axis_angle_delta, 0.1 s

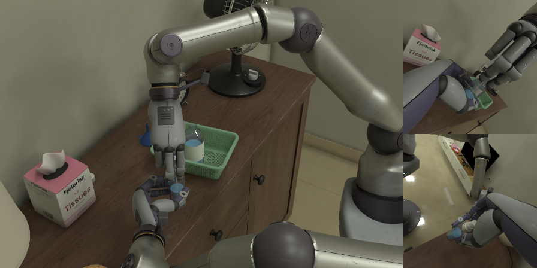R 538 -73 212, 1 -2 -100, -5 100 -2, 35, tips 17 26 137, 25 77 138, 5 77 137, -11 30 88. L 542 -75 149, -63 -75 -20, -76 65 -5, 31, tips 17 -26 137, 24 -73 138, 5 -74 138, -14 -73 134. Camera 473 698 933, 1 -77 -63, -100 1 -2

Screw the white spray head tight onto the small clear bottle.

right position: 0.0 -0.2 -0.2; rotation: -0.02 0.05 1.00 21.5; gripper: 3.5; thumb: 0.0 0.0 0.0; index: 0.0 0.0 0.0; middle: 0.0 0.0 0.0; ring: 0.0 0.0 0.0
left position: 0.0 0.0 0.0; gripper: 1.6; thumb: 0.1 -3.1 -1.0; index: -0.2 1.9 -0.6; middle: 0.0 1.1 -0.4; ring: 0.0 0.5 -0.1
